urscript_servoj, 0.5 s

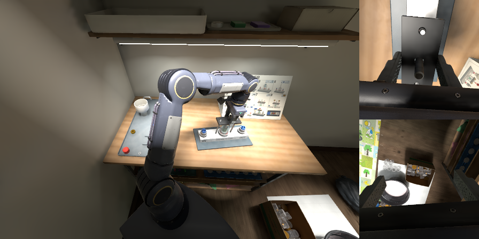R joints -20 -8 -25 102 -24 85 26, 326 -345 242, 0 0 -100, 47 88 0, 110. L joints -8 34 8 74 -24 78 -20, 534 158 168, 0 0 -100, 66 75 0, 54. Torso joints 454. Base. Head 43 47. Camera 30 54 647, 50 46 -73, 68 -73 0
servoj([-0.3545, -0.1445, -0.4295, 1.7732, -0.4129, 1.4837, 0.4539]) # right
rq_move(0) # right
servoj([-0.1474, 0.6005, 0.1362, 1.2999, -0.4230, 1.3606, -0.3446]) # left
rq_move(131) # left
set_torso([0.454])
set_base([0.000, 0.000, 0.0000])
set_head([0.7496, 0.8241])

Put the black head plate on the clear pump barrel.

servoj([-0.1395, 0.6100, 0.1325, 1.3227, -0.4265, 1.3268, -0.3421]) # left
rq_move(145) # left
